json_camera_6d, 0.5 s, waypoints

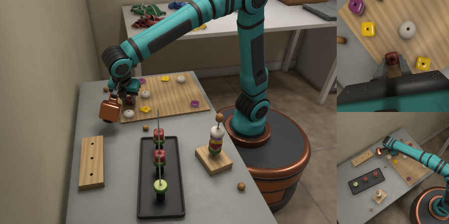R -159 -45 1062, 6 56 83, 98 12 -15, 31. Camera 660, 0 -78 -63
{"arm": {"position": [-0.159, -0.045, 1.062], "rotation": [0.185, -0.823, 0.537, 0.981, 0.120, -0.153], "gripper": 0.031}}

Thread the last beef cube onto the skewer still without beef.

{"arm": {"position": [-0.151, -0.062, 1.004], "rotation": [0.224, -0.820, 0.527, 0.972, 0.145, -0.188], "gripper": 0.025}}
